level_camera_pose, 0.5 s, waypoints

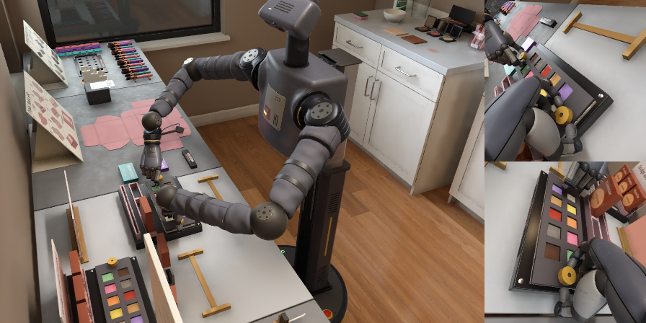R -301 981 1306, 0 100 0, 6 0 -100, 18, tips 13 24 107, 17 69 107, 7 45 63, -10 43 56, -22 42 51. L -197 980 1071, 0 100 -1, 12 -1 -99, 19, tips 21 -23 107, 18 -71 107, 7 -44 66, -10 -43 58, -22 -40 54. Base. Camera 1019, 1 56 83, 100 -1 0
R425745577500600500506500400018t500500500i500500500m500500500r500500500l500500500 L451745518500600499512499401019t500500500i500500500m500500500r500500500l500500500 B500500500

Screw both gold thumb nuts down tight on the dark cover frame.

R425745576500600500540500408018t502499500i499501500m500499508r500498507l500499503 L451745518499600499543500410019t496500500m500500507r500503507l501501506
